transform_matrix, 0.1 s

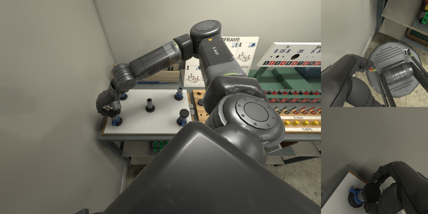R 420 -119 941, 0 -1 -100, 70 72 -1, 38, tips 15 19 124, 24 72 125, 6 72 125, -10 41 57, -21 40 52. L 101 145 790, -61 -36 -71, -75 -2 66, 96, tips 15 12 123, 21 -106 124, 4 -106 125, -13 -107 122, -28 -104 102. Base. Head -46 54. Camera 47 -54 1417, 40 -42 -81, -72 -69 1
right matrix: -0.718 0.696 0.000 0.420 0.696 0.718 -0.008 -0.119 -0.005 -0.006 -1.000 0.941; gripper: 0.038; thumb: 0.015 0.019 0.124; index: 0.024 0.072 0.125; middle: 0.006 0.072 0.125; ring: -0.010 0.041 0.057; little: -0.021 0.040 0.052
left matrix: 0.249 -0.755 -0.607 0.101 -0.935 -0.023 -0.355 0.145 0.254 0.656 -0.711 0.790; gripper: 0.096; thumb: 0.015 0.012 0.123; index: 0.021 -0.106 0.124; middle: 0.004 -0.106 0.125; ring: -0.013 -0.107 0.122; little: -0.028 -0.104 0.102
base: 0.000 0.000 0.000
head: -0.803 0.942

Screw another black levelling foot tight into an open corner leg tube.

right matrix: -0.396 0.918 -0.003 0.421 0.918 0.396 -0.007 -0.120 -0.005 -0.005 -1.000 0.941; gripper: 0.023; thumb: 0.017 0.037 0.120; index: 0.023 0.063 0.123; middle: 0.006 0.062 0.122; ring: -0.010 0.042 0.056; little: -0.021 0.041 0.052
left matrix: 0.250 -0.754 -0.608 0.101 -0.934 -0.023 -0.356 0.145 0.254 0.657 -0.710 0.789
head: -0.801 0.939
